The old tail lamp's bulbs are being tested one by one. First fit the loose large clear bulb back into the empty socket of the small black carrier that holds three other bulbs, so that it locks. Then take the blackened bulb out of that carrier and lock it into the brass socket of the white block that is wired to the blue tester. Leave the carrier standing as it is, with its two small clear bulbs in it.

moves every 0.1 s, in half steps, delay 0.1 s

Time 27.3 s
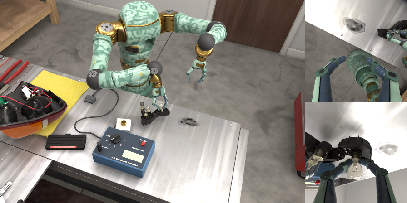C546 R521714440521589459591498542008t500489595i500508596e451695462 L553687458488597481401486492032t500522596i500479597e582665521

R498520502
R498516502
R500510502500500502500
R500504502
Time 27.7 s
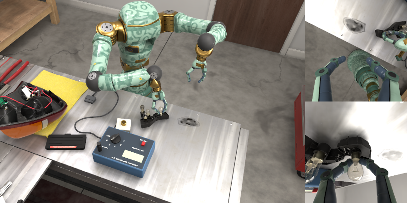C546 R520718440521589459591498542008t500490595i500509596e451697463 L554687458488597481401486492032t500522596i500479597e582665521

hold
hold
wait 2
L498498504
hold
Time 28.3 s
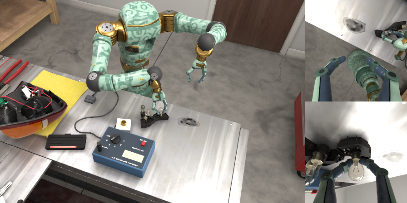C546 R521719440520589459591499542008t500490595i500509596e451697463 L553687458488597481401486492032t500522596i500479597e582665521

hold
hold
R500502502t500514493i500478488
Rt500499500i500499500
Rt500498500i500502500
